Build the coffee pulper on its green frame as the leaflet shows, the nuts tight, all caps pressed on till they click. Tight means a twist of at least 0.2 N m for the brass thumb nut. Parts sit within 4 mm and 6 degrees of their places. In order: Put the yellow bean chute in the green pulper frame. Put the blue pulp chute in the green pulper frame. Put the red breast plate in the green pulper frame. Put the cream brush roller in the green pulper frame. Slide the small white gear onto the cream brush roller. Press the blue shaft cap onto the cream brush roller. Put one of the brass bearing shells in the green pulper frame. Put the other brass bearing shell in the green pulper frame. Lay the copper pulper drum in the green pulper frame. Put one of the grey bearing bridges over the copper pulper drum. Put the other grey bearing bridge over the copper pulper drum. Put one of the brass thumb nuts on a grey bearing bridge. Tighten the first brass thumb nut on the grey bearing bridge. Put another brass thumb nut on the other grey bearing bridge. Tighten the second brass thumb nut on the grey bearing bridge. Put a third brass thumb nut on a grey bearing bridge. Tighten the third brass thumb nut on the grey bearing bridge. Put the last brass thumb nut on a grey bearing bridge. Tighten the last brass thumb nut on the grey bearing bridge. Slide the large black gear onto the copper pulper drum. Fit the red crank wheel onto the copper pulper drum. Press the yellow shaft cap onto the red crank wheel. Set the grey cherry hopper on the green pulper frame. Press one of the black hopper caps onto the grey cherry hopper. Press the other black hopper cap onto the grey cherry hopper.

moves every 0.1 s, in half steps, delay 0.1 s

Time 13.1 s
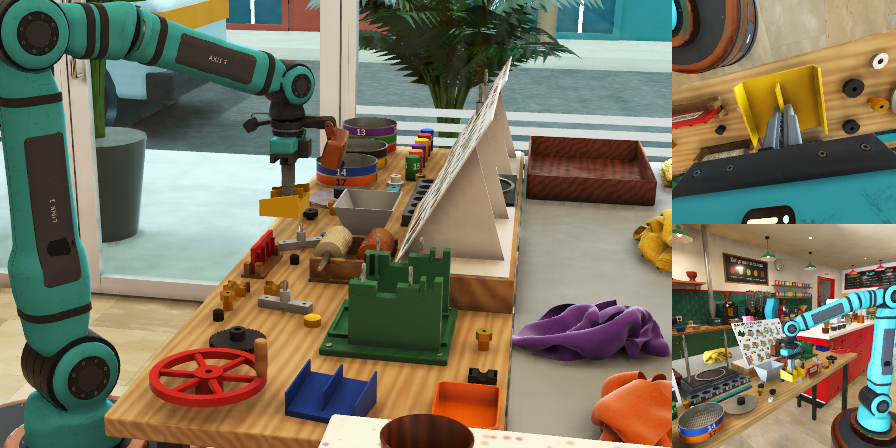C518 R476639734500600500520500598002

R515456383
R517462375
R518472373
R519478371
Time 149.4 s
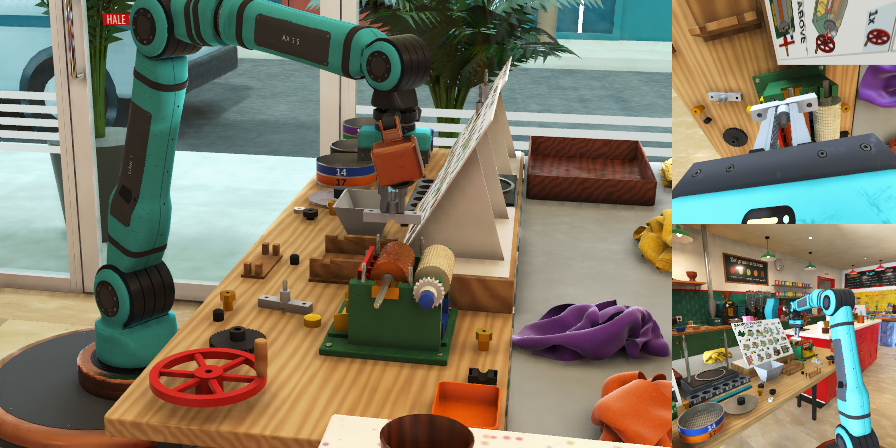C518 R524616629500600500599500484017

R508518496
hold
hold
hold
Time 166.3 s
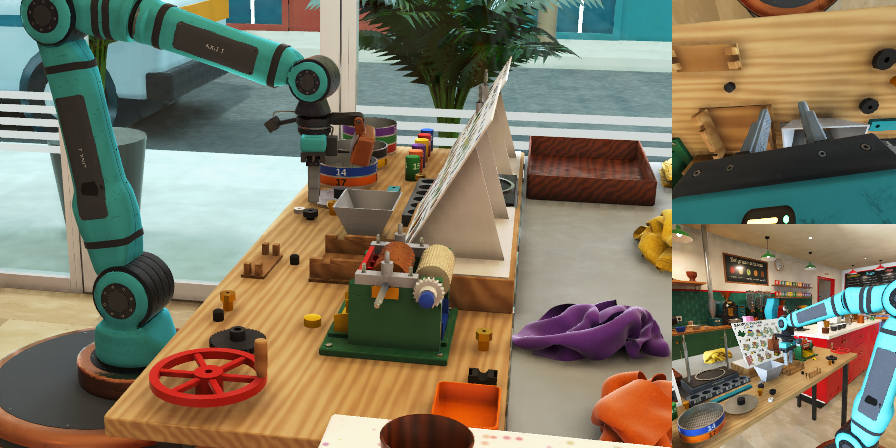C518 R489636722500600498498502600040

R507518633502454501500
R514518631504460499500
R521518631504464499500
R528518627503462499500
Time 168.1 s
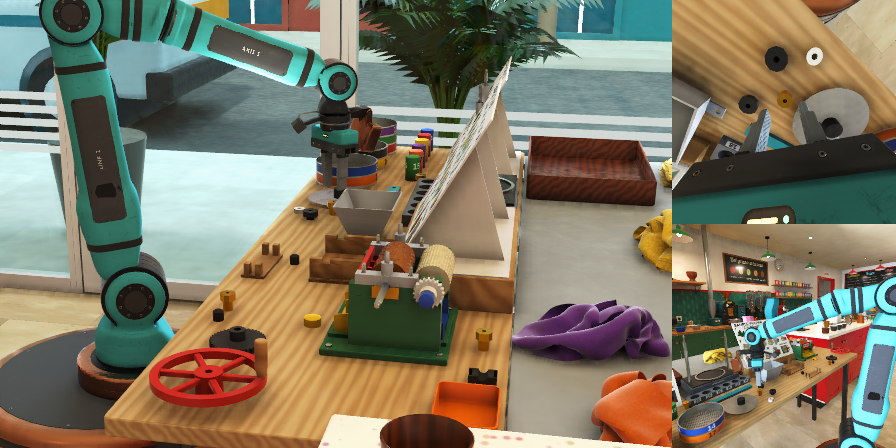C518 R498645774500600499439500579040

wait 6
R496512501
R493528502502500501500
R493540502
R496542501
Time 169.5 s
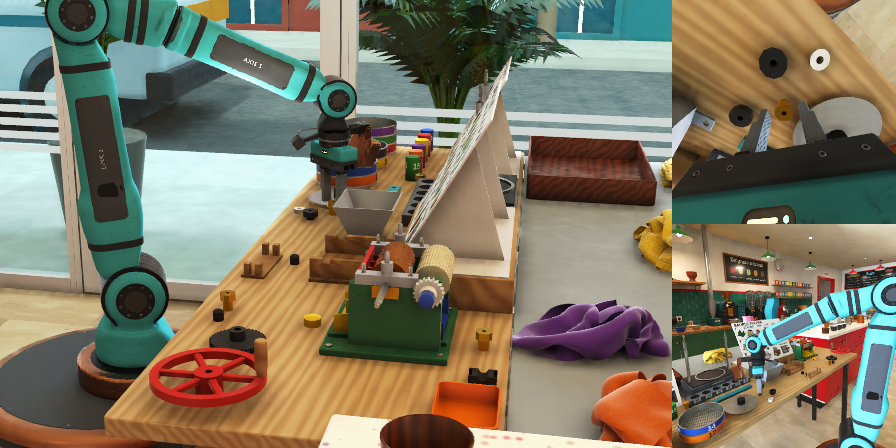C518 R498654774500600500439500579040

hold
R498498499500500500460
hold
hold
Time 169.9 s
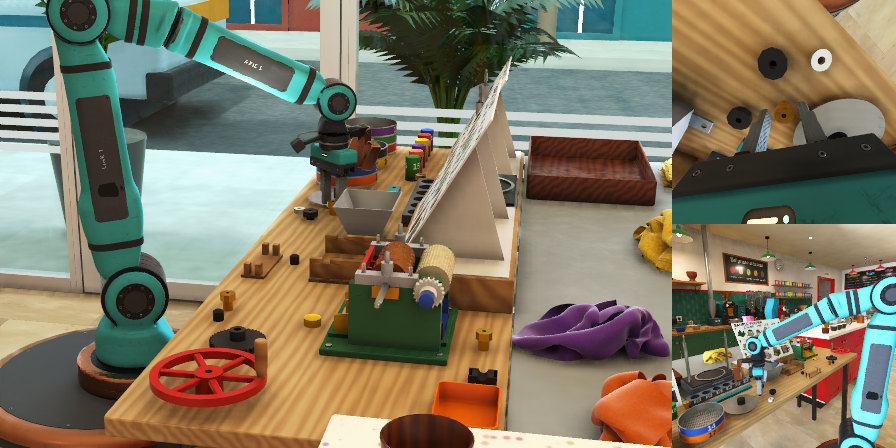C518 R498655774500600500439500579036

hold
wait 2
R498474499
R498452499
R498432499500504500500
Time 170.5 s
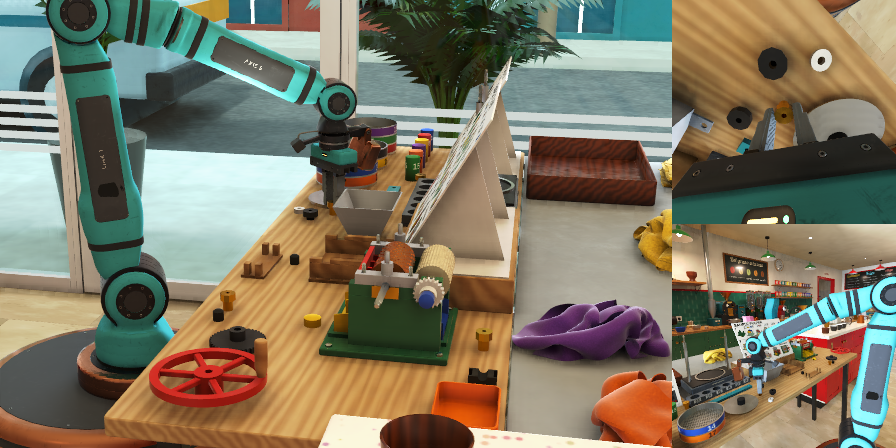C518 R498653774500600500439500579025

R499428496500506500500
R504430480500510500500
R508438456500510500500
R516444425500514500500
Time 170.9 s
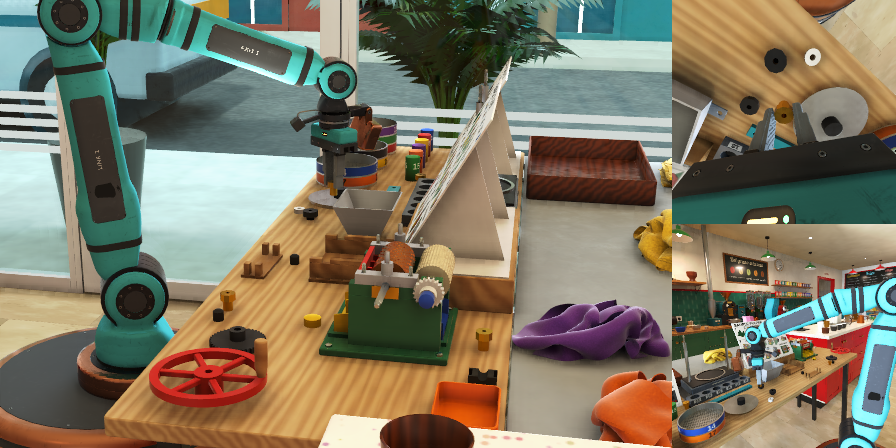C518 R498642773500600500442500581025

R521446402500516500500
R526448387498518499500
R528450381498518499500
R529452379498518499500
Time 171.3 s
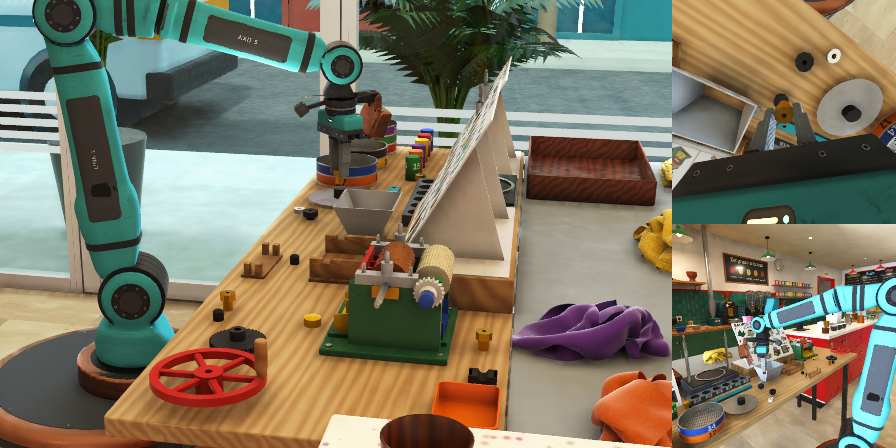C518 R502632757500600501450499586025

R529450379497518501500
R527452378497518501500
R527450378497518501500
R526450380498518499500
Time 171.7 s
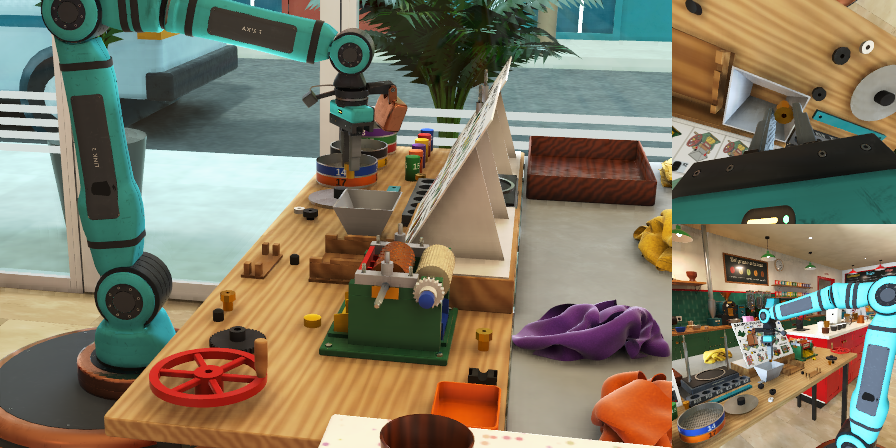C518 R507624735499600501460498592025

R528450381498518499500
R528452381496516499500
R529452379497516501500
R529452379497518501500
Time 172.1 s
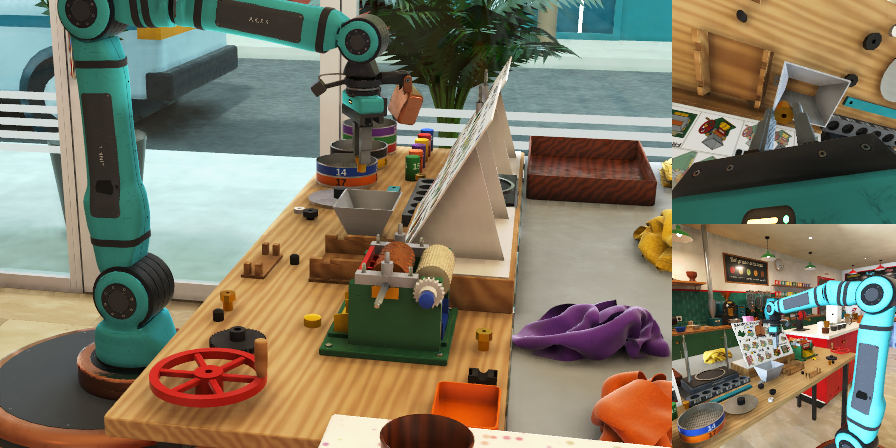C518 R512615714500600502471499596025

R529452379498518499500
R526452380498518499500
R526450380498518499500
R528450381497518501500
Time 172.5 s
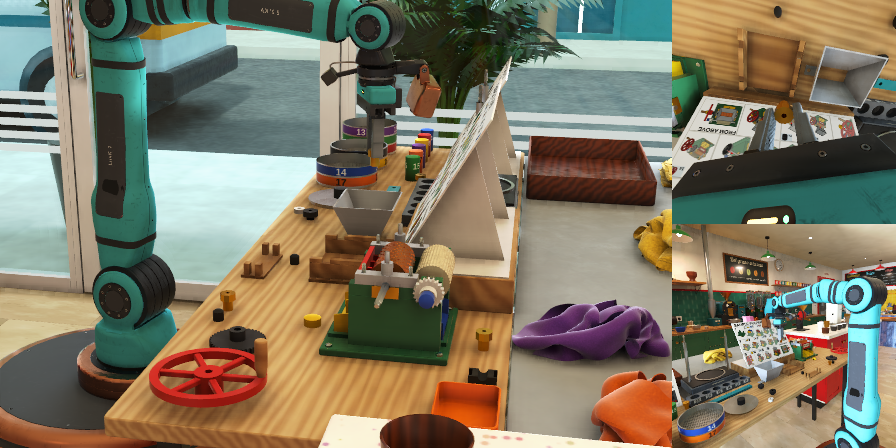C518 R518606692500600501481499598025

R528450381497518501500
R528452381497518501500
R528452381498518499500
R528452381498516499500
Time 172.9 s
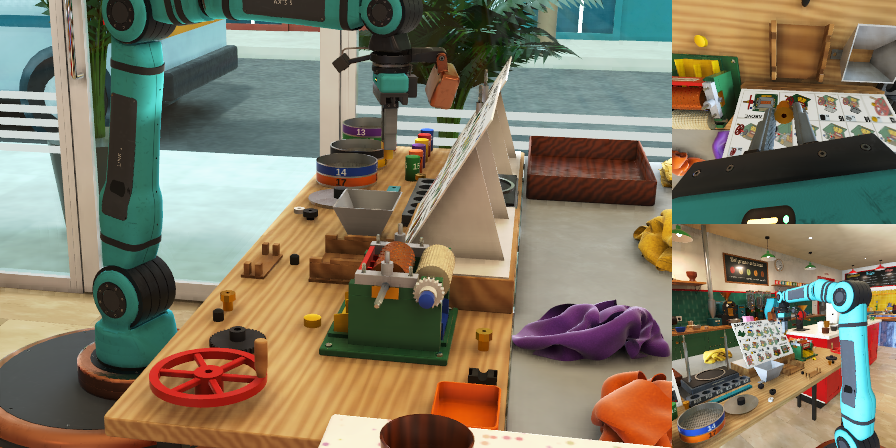C518 R523598670500600501493499600025

R528450383498516499500
R528450383498518499500
R527452385498518499500
R525462390499518502500
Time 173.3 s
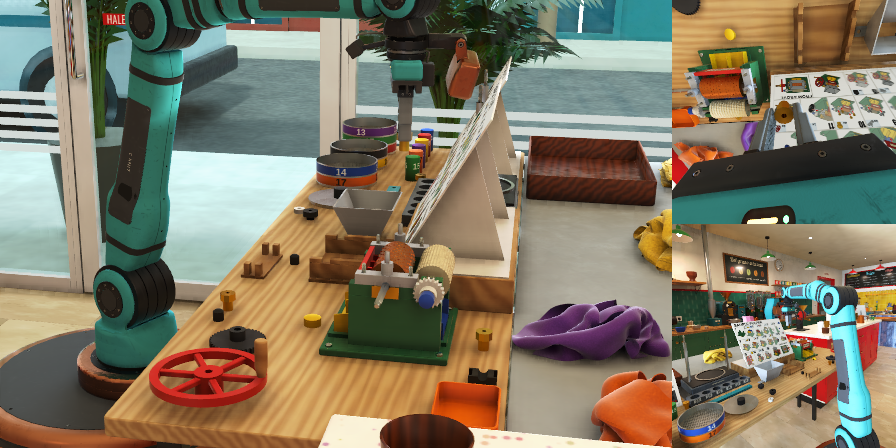C518 R528589648500600501504499600025

R523474404499516502500
R518502426
R512532449498506499500
R506572475
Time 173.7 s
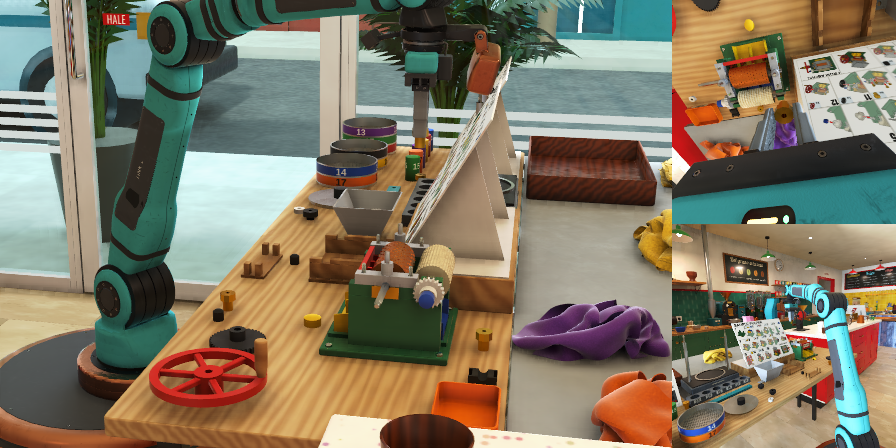C518 R533585629500600501514499599025

R503600490498502499500
R498618499
R497620501
R497604503
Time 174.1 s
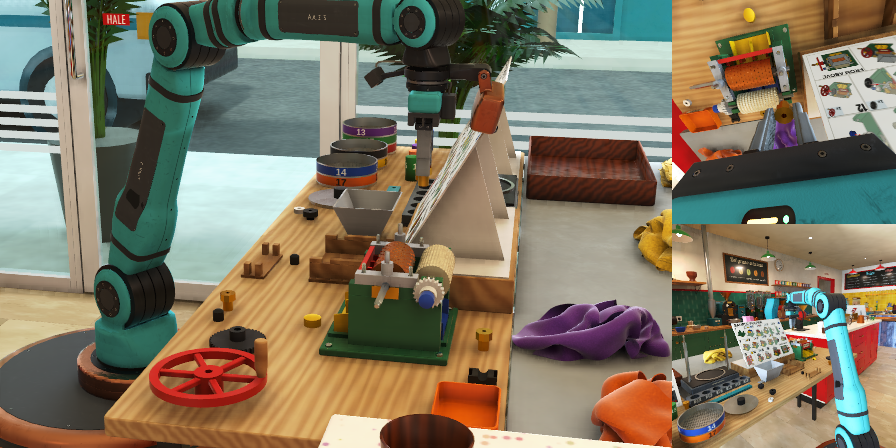C518 R534601626500600500515500599025

R499578502
R499542504
R499516502
hold
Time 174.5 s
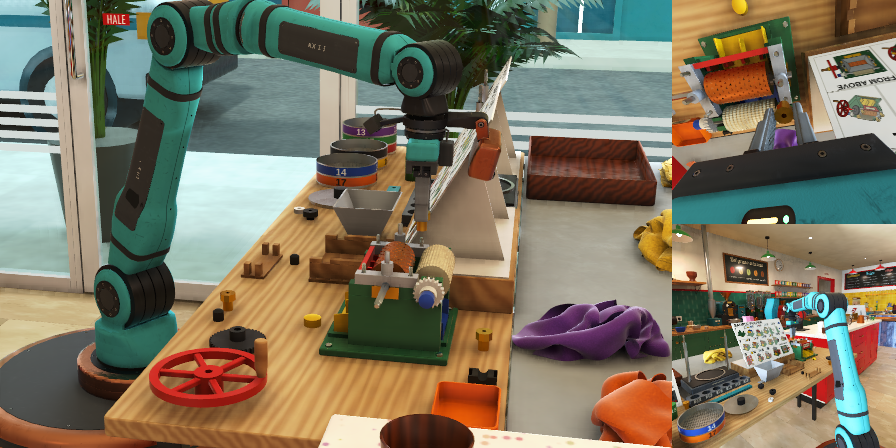C518 R534617626500600500515500599025

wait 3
R497496503
R496496505
hold
hold
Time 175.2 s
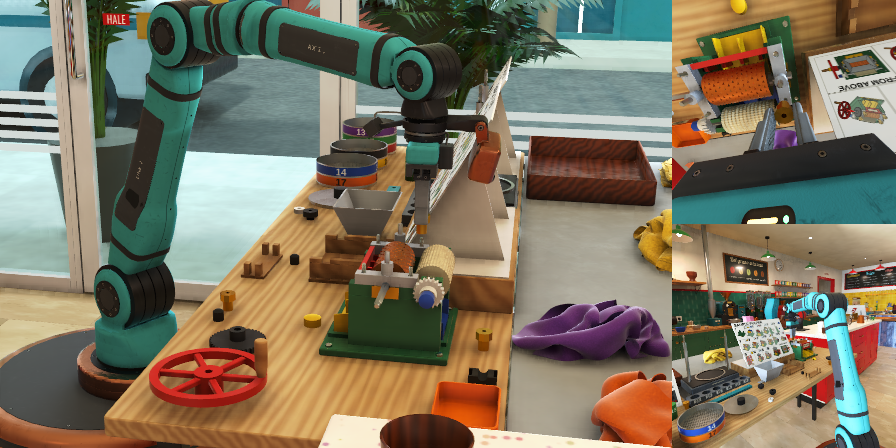C518 R534618626500600500515500599025

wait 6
R501498503
R503502503
R503512503
R499522504
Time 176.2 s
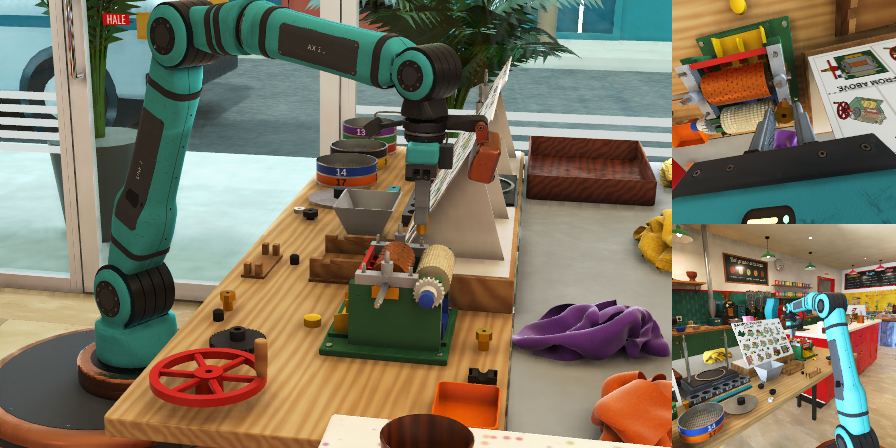C518 R534618626500600500515500599025

R497524503
R497520501
R499510502
hold
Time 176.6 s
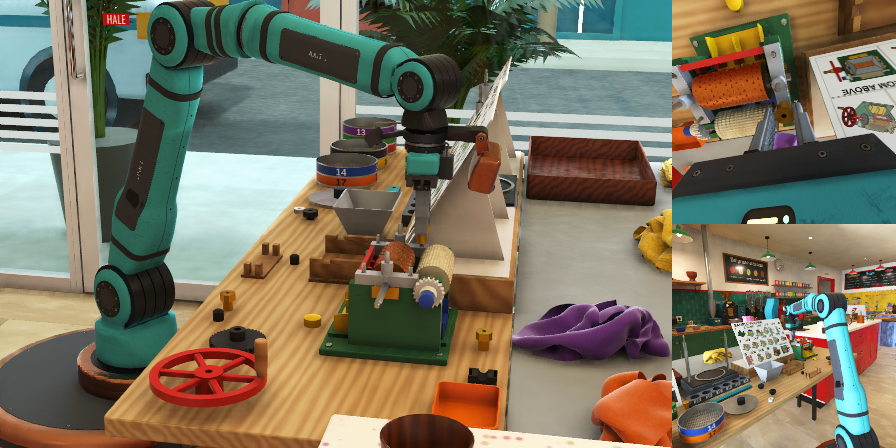C518 R534623626500600500515500599025

hold
R499500502500542500500
R499500502500584500500
R499500502500614500500
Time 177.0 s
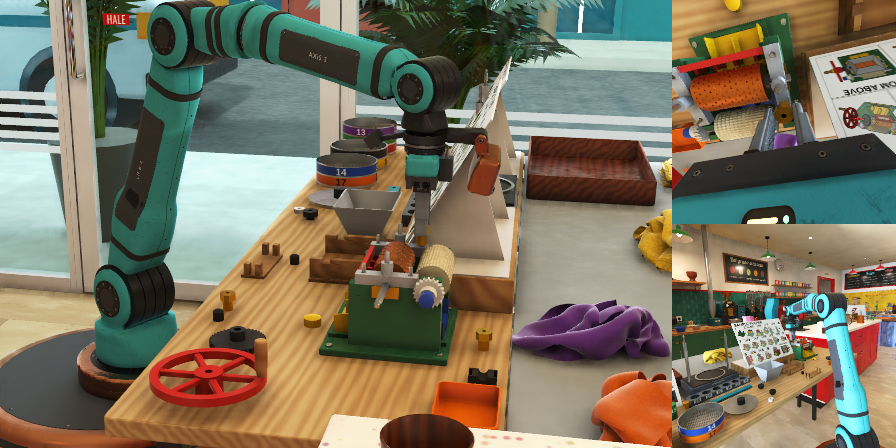C518 R534623626500600500521500598025

R499500502500620500500
R499500502500622500500
R499500502500622500500
R499500502500620500500
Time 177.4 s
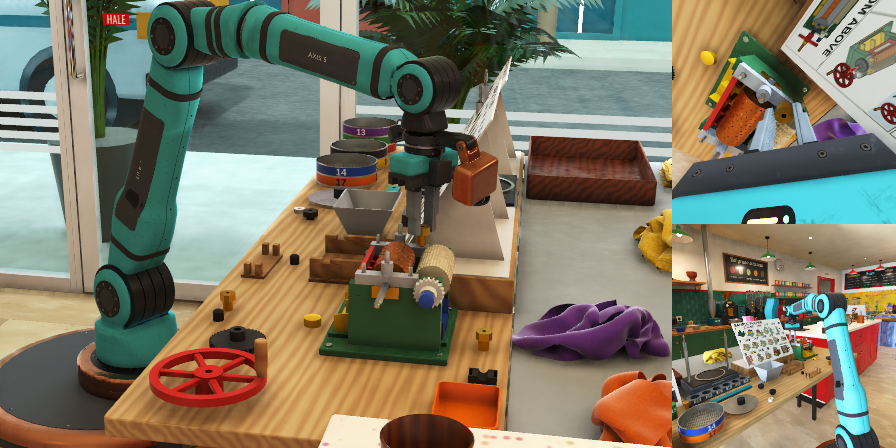C518 R534623626500600500581500559025

R499500502500620500500
R499500502500622500500
R499500502500614500500
R499500502500580500500
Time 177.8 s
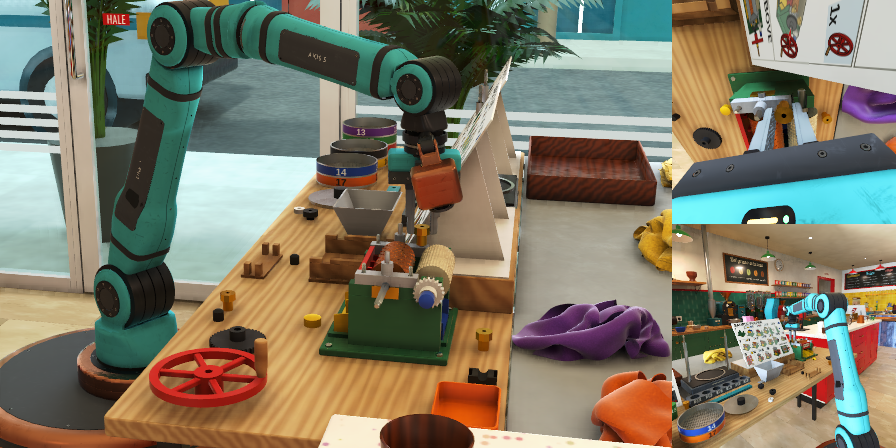C518 R534623626500600500599500487025

R499500502500532500510
R499500502500468500507
R499500502500418500500
R497498501500390500500
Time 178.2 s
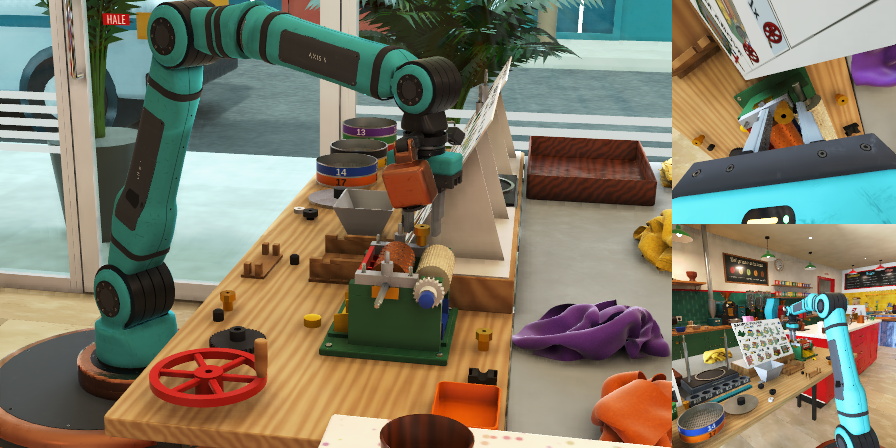C518 R534623626500600500592500460032

R497496501498382499500
R497496501498380499500
R499496504500380500500
R499496504500380500500
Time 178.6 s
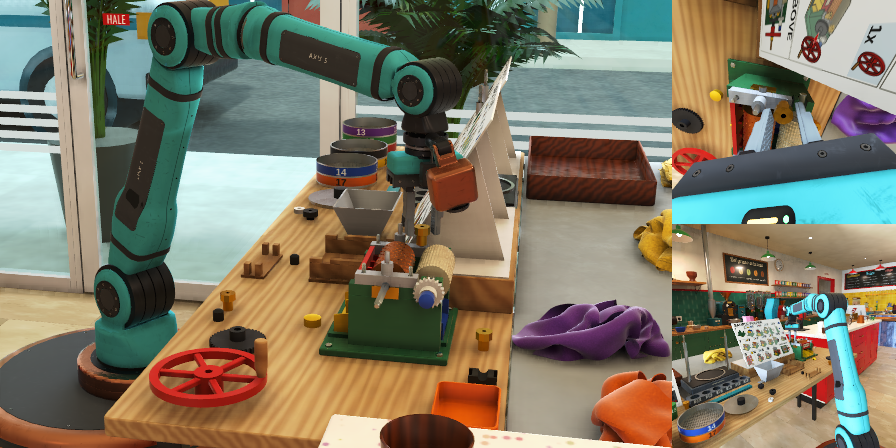C518 R534623626500600500595500531032

R499498502501380498500
R497496501501380498500
R497496501500388500500
R497496501500422500500
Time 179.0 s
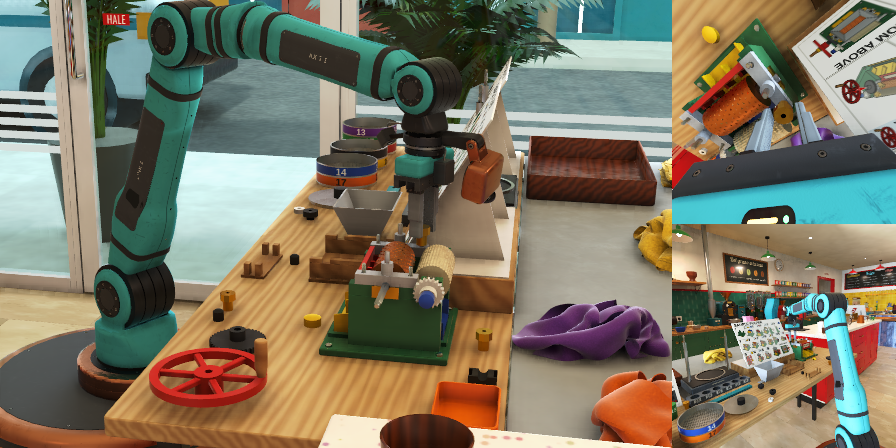C518 R534623626500600500548500588032

R499498502500470500468
R499498502500534500500
R499498502500582500500
R499498502500612500500
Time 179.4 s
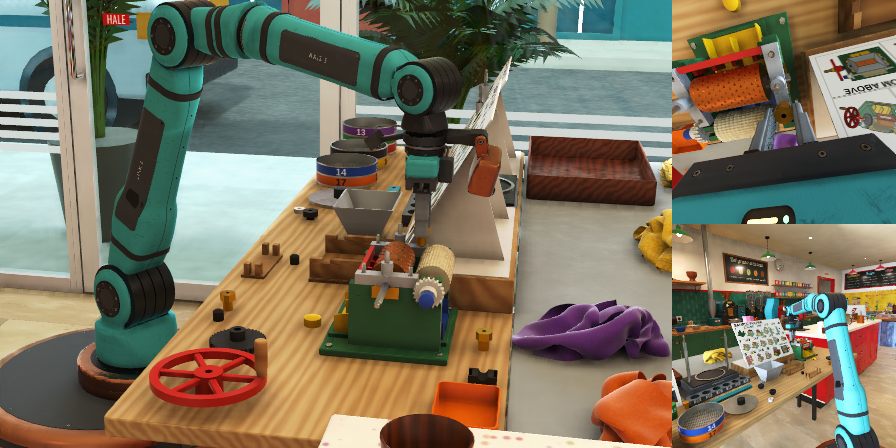C518 R534623626500600500522500597024

R499498502500620500500
R499498502500620500500
R499498502500620500500
R499498502500620500500
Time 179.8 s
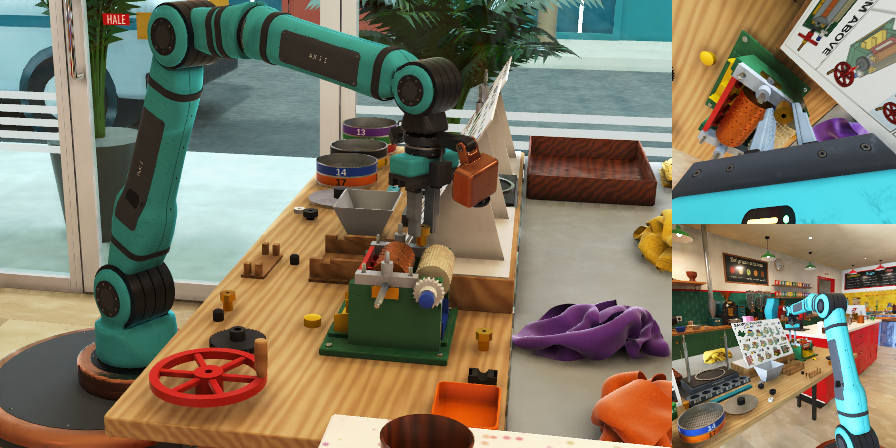C518 R534623626500600500581500558024

R499498502500620500500
R499498502500620500500
R499498502500612500500
R499498502500576500500
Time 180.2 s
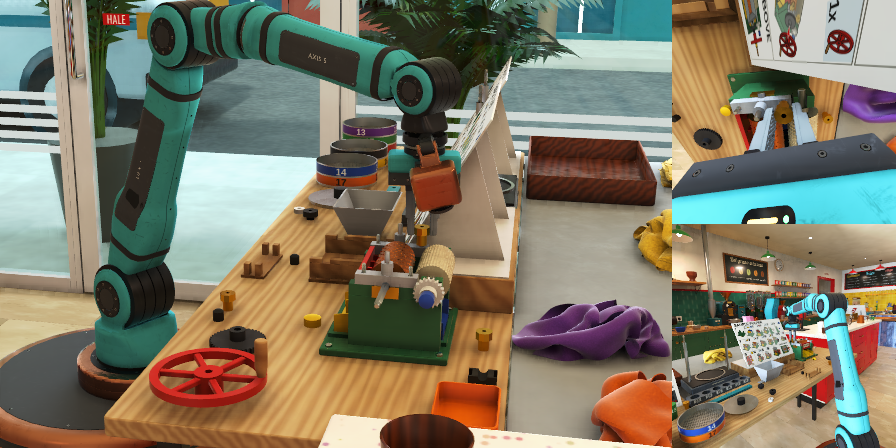C518 R534623626500600501599500486024

R499496502500530500510
R499496502500468500508
R499496502500418500500
R499498504498388499500
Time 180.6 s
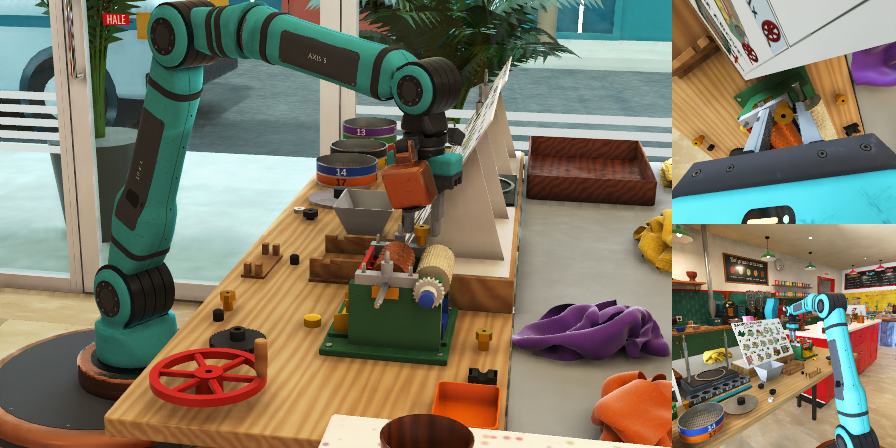C518 R534623626500600500592500460032

R499498504498380499500
R497496503500380500500
R497496501500380500500
R497496501500380500500
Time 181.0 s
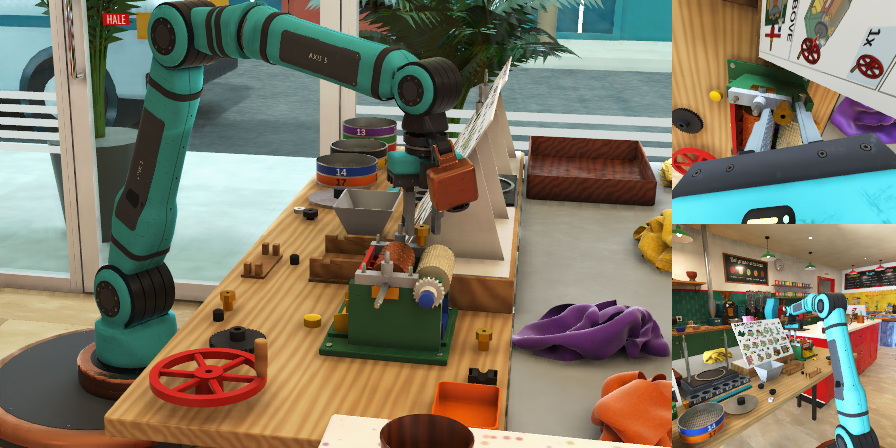C518 R534623626500600500595500531032

R499496502501380498500
R499496502501380498500
R497498501501388498500
R497498501500422500500
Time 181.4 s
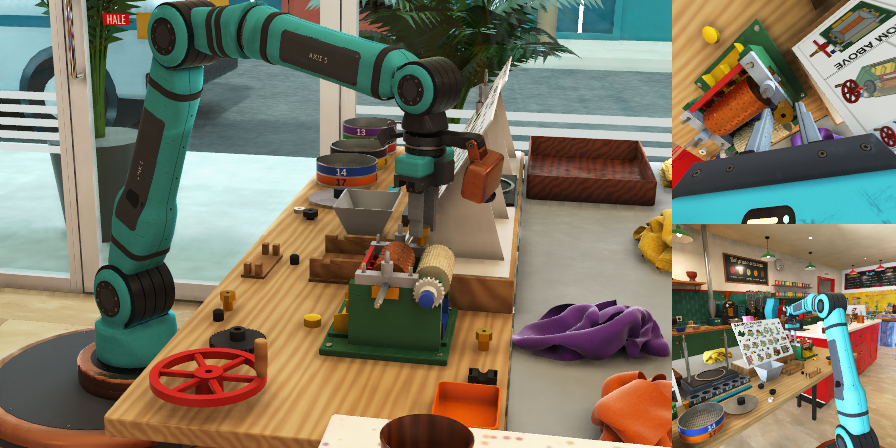C518 R534623626500600500547500588032

R497496503500470500468
R499496502500534500500
R499496502500582500500
R499496502500612500500
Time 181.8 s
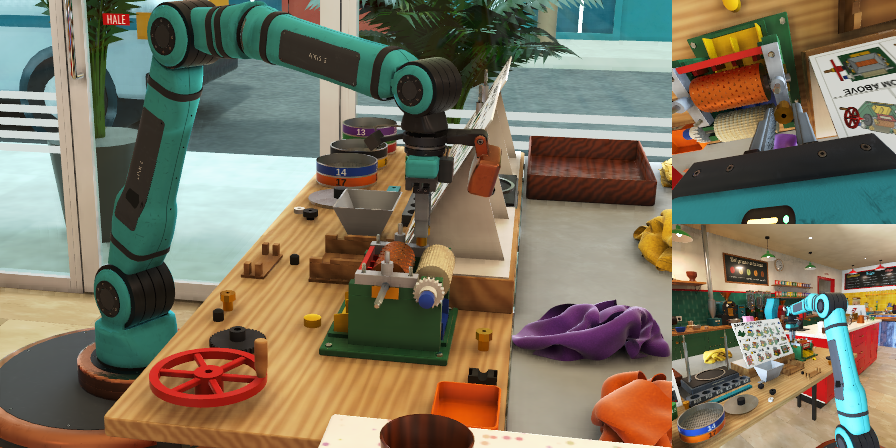C518 R534623626500600500522500598024

R499496502500620500500
R499496502500620500500
R499496502500620500500
R499496504500620500500
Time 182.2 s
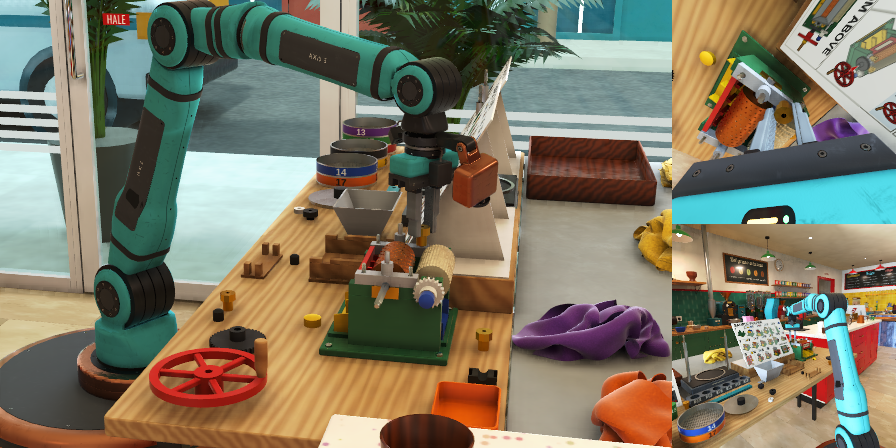C518 R534623626500600501586500550024

R499496504500620500500
R499496504500620500500
R499496504500612500500
R499496504500578500500
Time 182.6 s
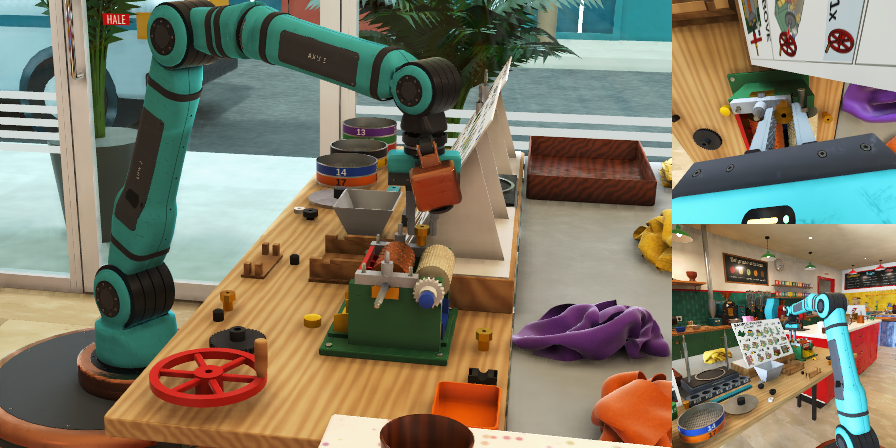C518 R534623626500600500599500486023

R499496502500530500510
R499496502500466500509
R499498502500418500500
R499498502500388500500
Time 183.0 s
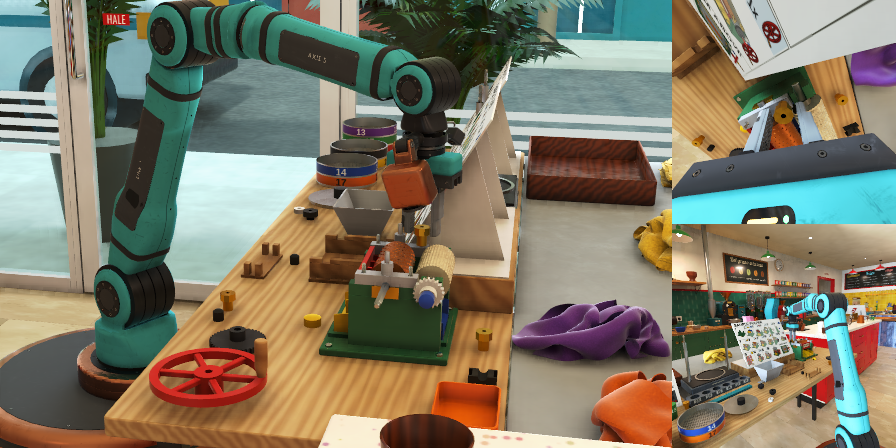C518 R534623626500600500592500460032

R499498504500380500500
R497496503498380499500
R497496503498380499500
R497496501500380500500
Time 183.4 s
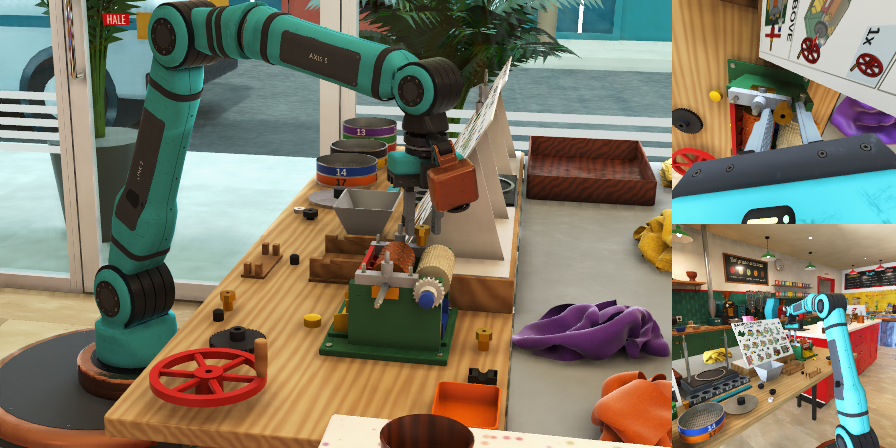C518 R534624626500600500595500531032

R499498502500380500500
R499498502500380500500
R497496501501388498500
R497496501501424498500
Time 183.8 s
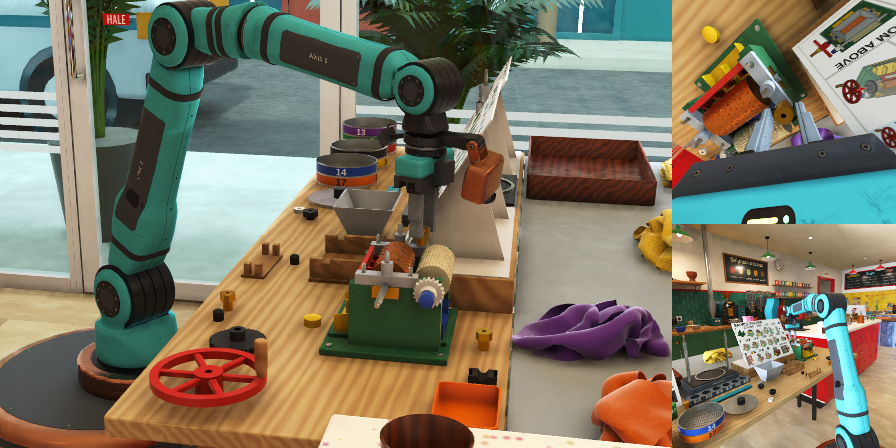C518 R534624626500600500547500588032

R497496501500464500500
hold
hold
hold
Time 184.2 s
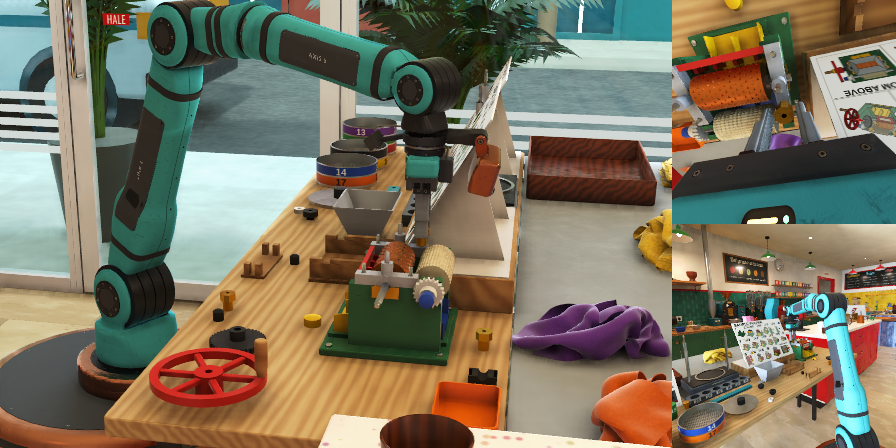C518 R534623626500600500515500599032

R499498502500542500468
R499498502500584500500
R499498502500614500500
R497496501500620500500
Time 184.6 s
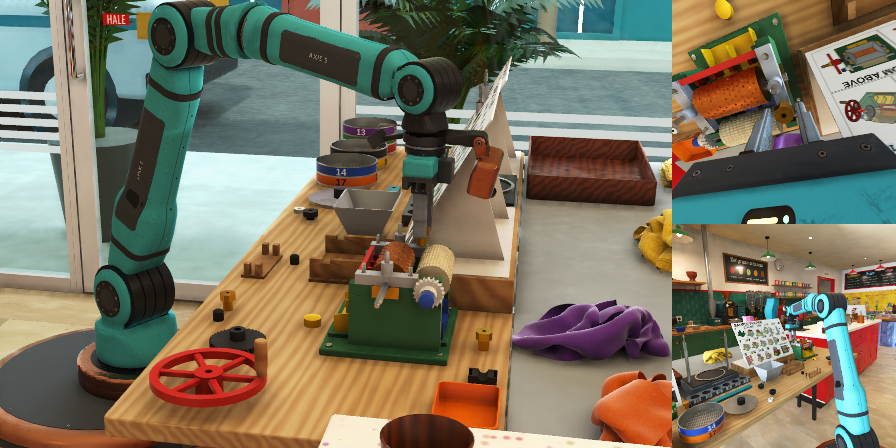C518 R534623626500600500537500593032

R497496503500620500500
R497496503498620499500
R499498504498620499500
R499498504500620500500
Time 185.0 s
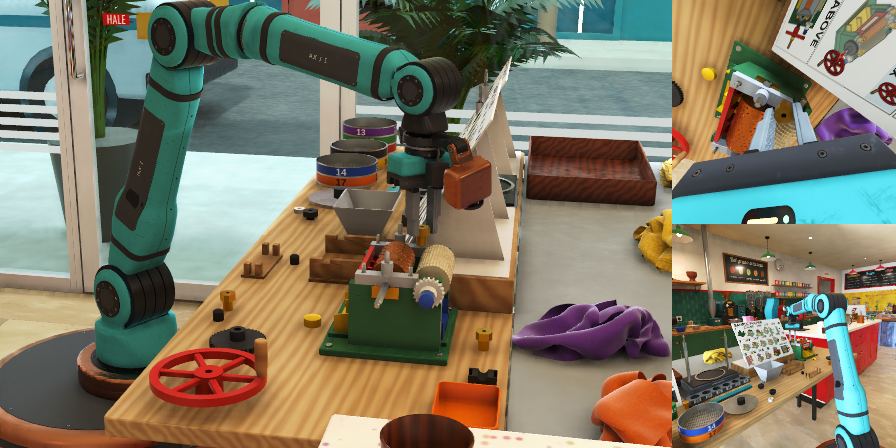C518 R534623626500600501591500542025

R499498504500620500500
R499498502500612500500
R499498502500576500500
R499498502500530500510
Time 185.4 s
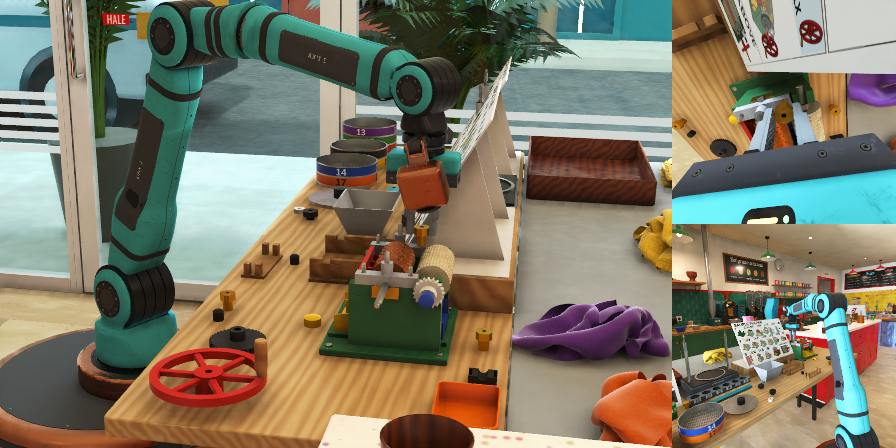C518 R534623626500600500595500468025

R499496502500466500507
R501496503500418500500
R499496504500388500500
R497498503500380500500
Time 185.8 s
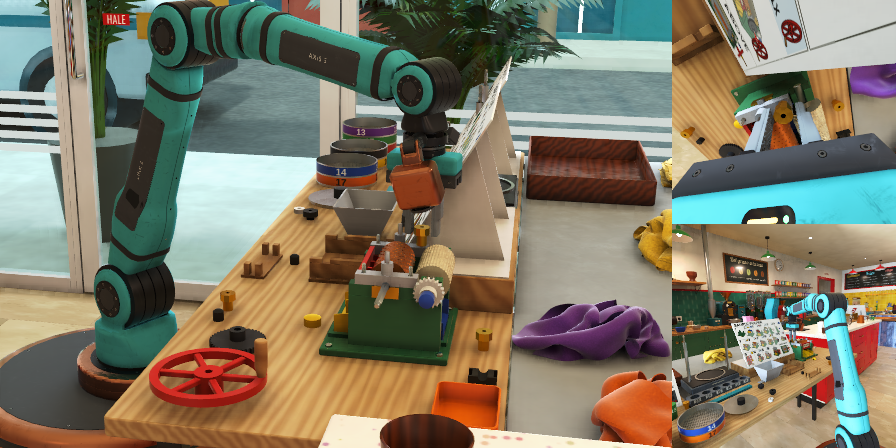C518 R534623626500600500597500475032

R497498503500380500500
R497496501500380500500
R499496502501380498500
R499496502501380498500
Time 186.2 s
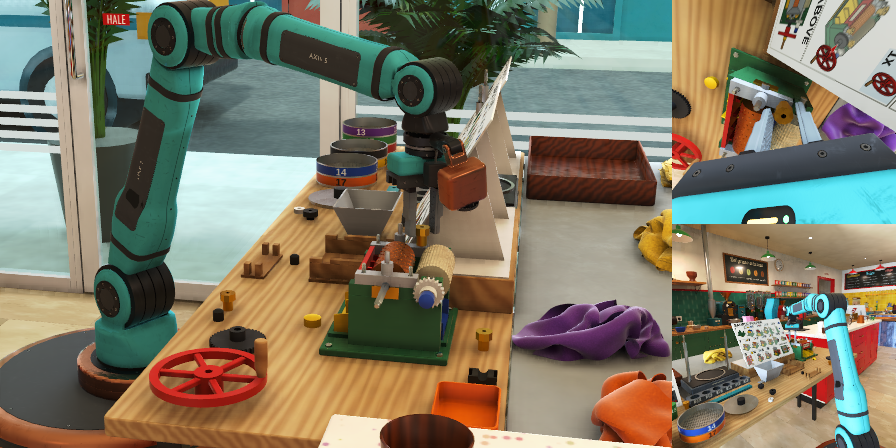C518 R534623626499600500588500548032

R499496502501380498500
R497496501498388499500
R497498501500424500500
R497498503500470500468
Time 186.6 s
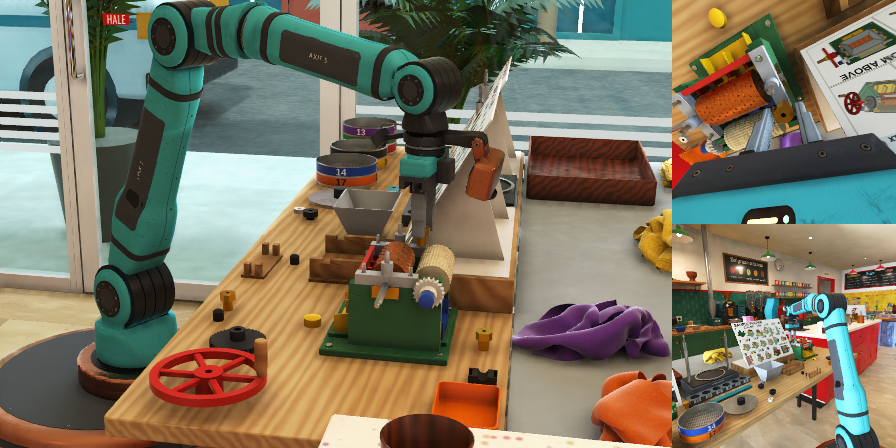C518 R534623626500600500523500597032

R499498502500534500500
R499496502500582500500
R499496502500612500500
R499496502500620500500
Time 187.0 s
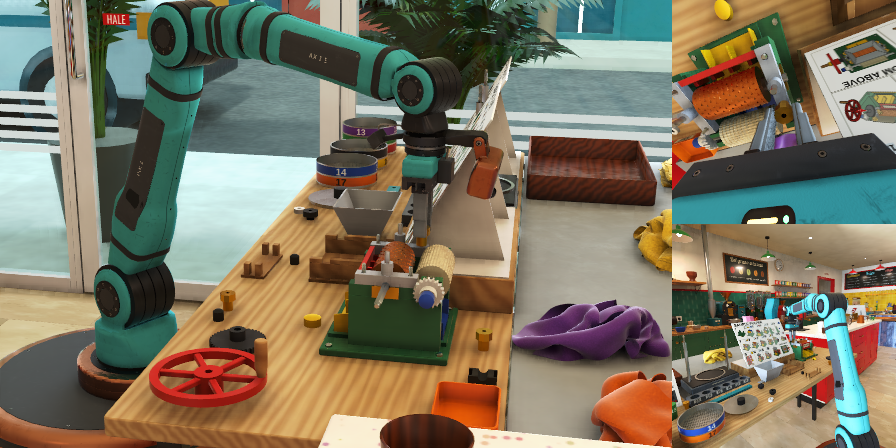C518 R534623626500600500537500593024

R499496502498620499500
R499496502498620499500
R499496502498620499500
R499496502500620500500
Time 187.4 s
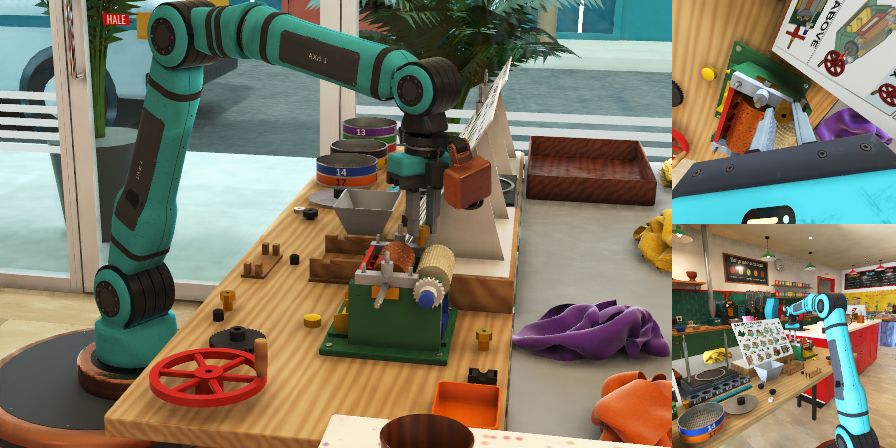C518 R534623626500600500591500542024

R499496502500620500500
R499496502500612500500
R499496502500576500500
R499496502500530500510
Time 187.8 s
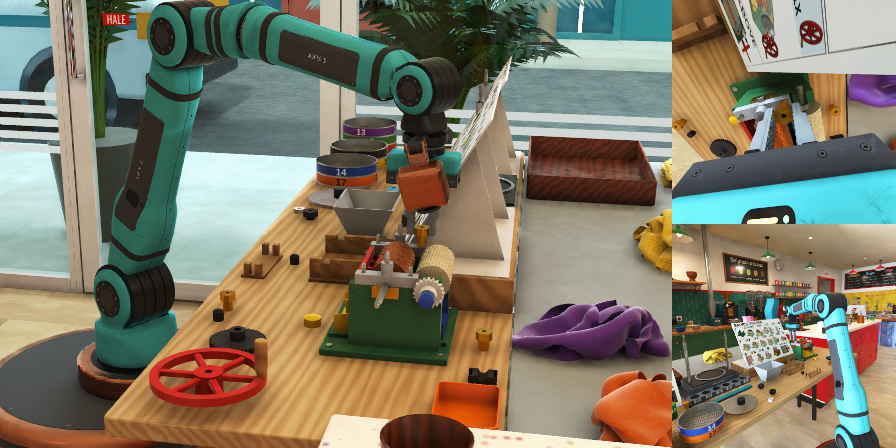C518 R534623626500600500595500468024

R499496502500468500508
R499496502500418500500
R499498502500388500500
R497498503498380499500
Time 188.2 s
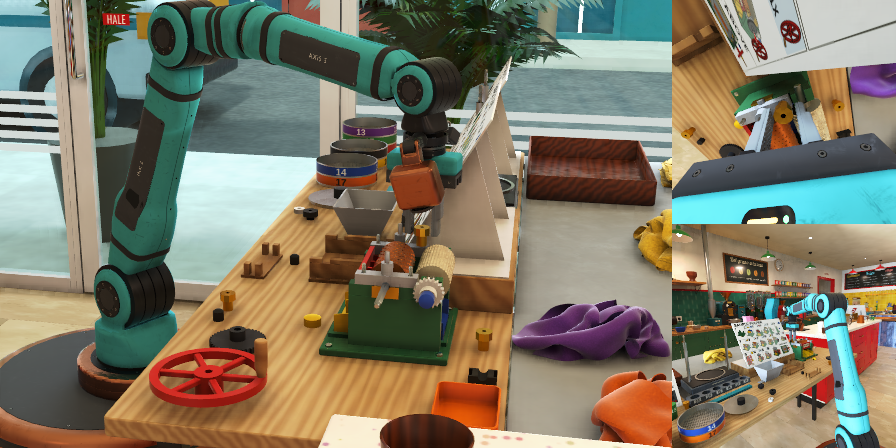C518 R534623626500600501597500474032

R497498503498380499500
R497496503500380500500
R499496502500380500500
R499496502500380500500
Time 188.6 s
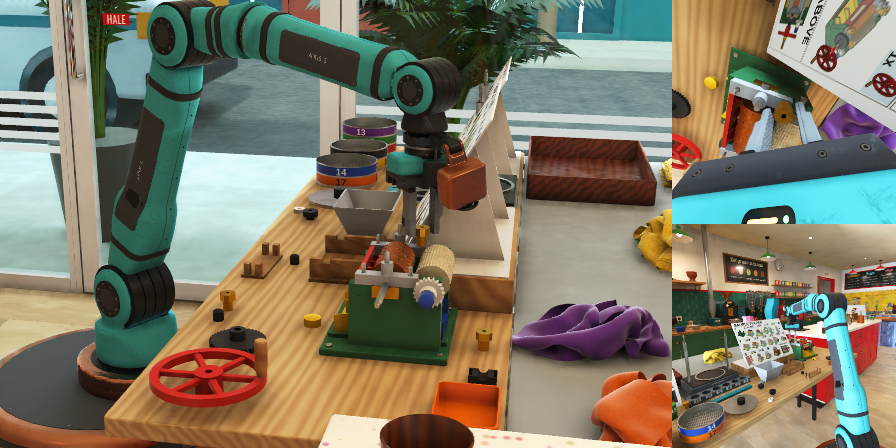C518 R534623626500600500588500548032

R499496502501380498500
R497496501501388498500
R497498501500422500500
R497498501500470500468
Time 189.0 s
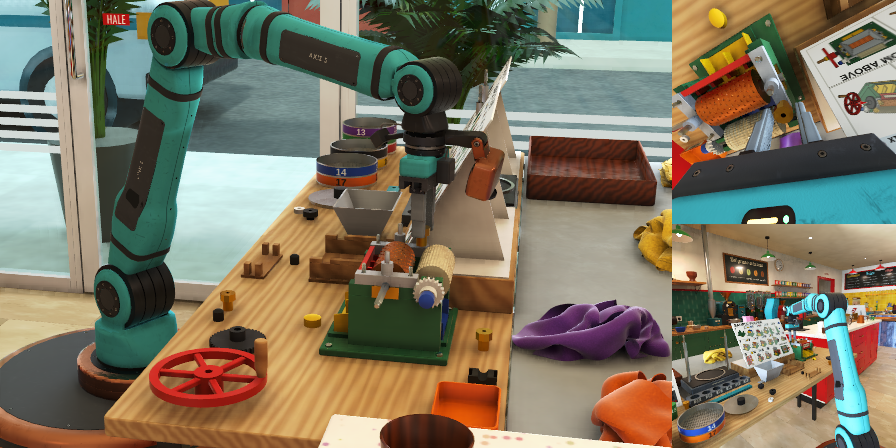C518 R534623626500600500531500595032

R499496504500534500500
R499496502500582500500
R499496502500612500500
R499496502500620500500
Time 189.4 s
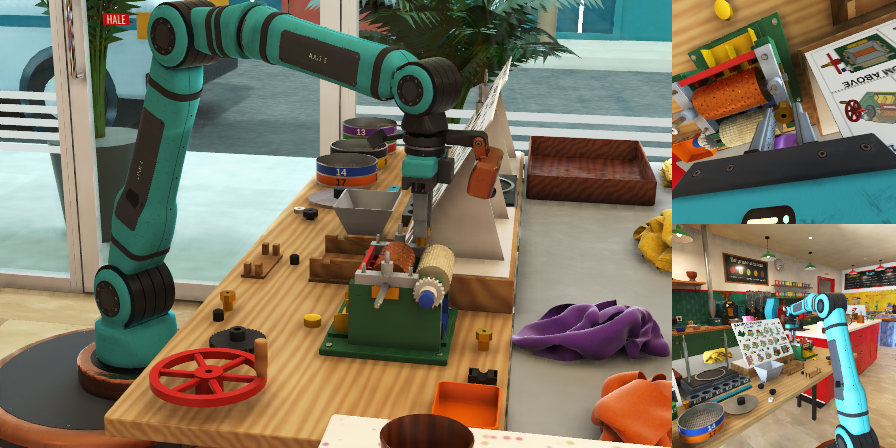C518 R534623626500600500537500593024

R499496502500620500500
R499496502500620500500
R499496502500620500500
R499496502500620500500
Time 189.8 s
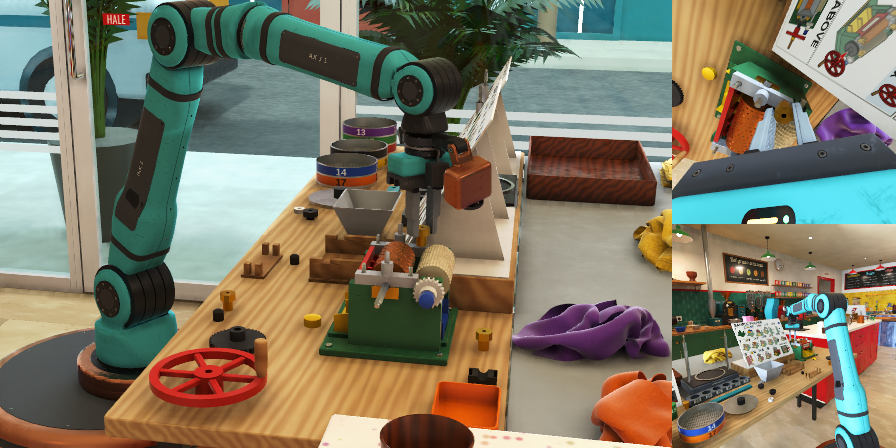C518 R534624626500600500591500542024

R499496502500620500500
R499496502500612500500
R499496502500578500500
R499496502500530500510
